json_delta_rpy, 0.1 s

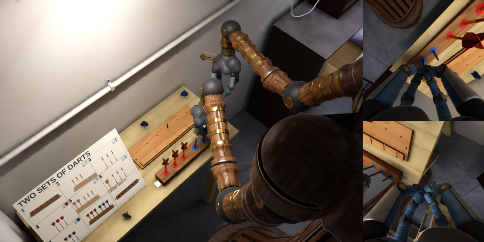R 609 -302 109, -27 28 -92, -40 -90 -16, 14, tips 0 -16 179, 16 0 179, 0 17 179, -16 0 179. L 520 -83 121, 1 0 -100, -2 100 0, 0, tips 0 9 178, 8 0 178, 0 -9 179, -10 0 179. Base. Camera 46 575 1431, 37 -40 -84, -70 -71 3

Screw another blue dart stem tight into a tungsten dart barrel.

{"left": {"rotation": {"roll": -0.1, "pitch": 0.0, "yaw": -10.7}}}
